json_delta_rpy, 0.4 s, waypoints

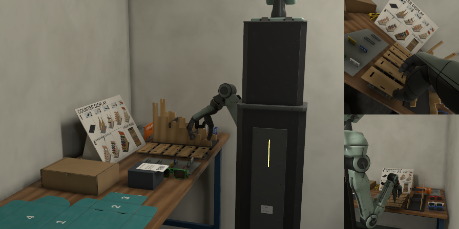R 201 362 91, 1 1 -100, 1 100 1, 60, tips 19 17 149, 31 95 150, 8 96 150, -13 48 80. Base. Camera -1828 -140 656, 93 30 -21, 30 -95 -1

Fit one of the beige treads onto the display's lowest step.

{"arm": {"position": {"x": -29.5, "y": -8.3, "z": -41.6}, "rotation": {"roll": -0.4, "pitch": 0.4, "yaw": 0.0}, "thumb": {"thumb_x": 0.1, "thumb_y": 0.1, "thumb_z": 0.0}, "index": {"index_x": 0.0, "index_y": 0.2, "index_z": 0.0}, "middle": {"middle_x": 0.0, "middle_y": 0.1, "middle_z": 0.0}, "ring": {"ring_x": 0.0, "ring_y": 0.0, "ring_z": 0.1}}, "base": {"forward": -0.1, "left": 0.0, "turn_left": 0.0}}
